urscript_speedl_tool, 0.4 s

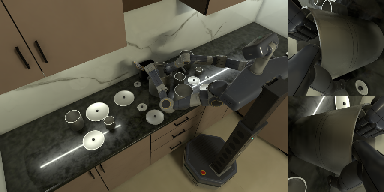R 203 1130 1211, 6 83 56, -94 22 -24, 30, tips 15 23 124, 21 67 125, 4 68 124, -12 70 121, -28 73 109. L 37 1130 1145, -44 83 36, -84 -23 -49, 29, tips 15 -23 125, 21 -66 124, 4 -68 124, -12 -70 121, -27 -73 109. Base. Camera 1321, -1 77 64, 100 2 0

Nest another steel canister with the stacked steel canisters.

speedl(in_tool([-0.004, 0.019, -0.022, -0.03, 0.00, 0.00]), a=5) # right
rq_move(181) # right
set_thumb([0.000, 0.000, 0.000]) # right
set_index([-0.001, 0.012, 0.002]) # right
set_middle([0.000, 0.011, 0.003]) # right
set_ring([0.000, 0.001, 0.003]) # right
set_little([0.000, 0.000, 0.000]) # right
speedl(in_tool([-0.006, -0.022, -0.020, 0.04, 0.00, 0.01]), a=5) # left
rq_move(185) # left
set_thumb([0.000, 0.000, 0.000]) # left
set_index([-0.001, -0.011, 0.004]) # left
set_middle([0.000, -0.006, 0.002]) # left
set_ring([0.000, -0.002, -0.001]) # left
set_little([0.000, 0.000, 0.000]) # left
set_base([0.000, 0.000, 0.000])
